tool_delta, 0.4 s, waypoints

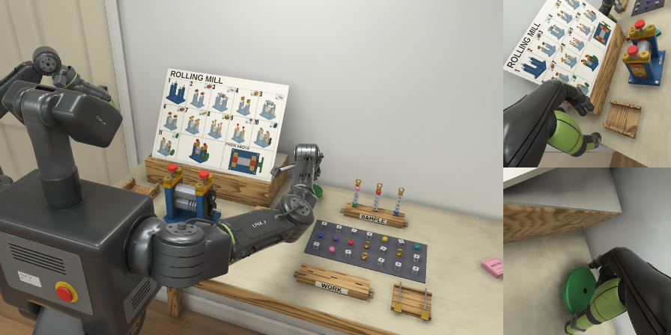R 206 798 1217, 35 94 5, -16 1 99, 65, tips 15 -7 124, 15 101 125, 6 43 75, -10 40 66, -21 39 60. L -427 549 1162, 0 100 0, -91 0 -42, 35, tips 15 -22 124, 24 -71 125, 6 -72 125, -10 -40 66, -21 -39 59. Base. Camera 821, 1 51 86, 100 -2 0

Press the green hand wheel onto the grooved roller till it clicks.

R500499499500500500484t500511500i500490500m500500500r500500499l500500500 L500500500500500500501t500500500i500500500m500500500r500500500l500500500 B500500500
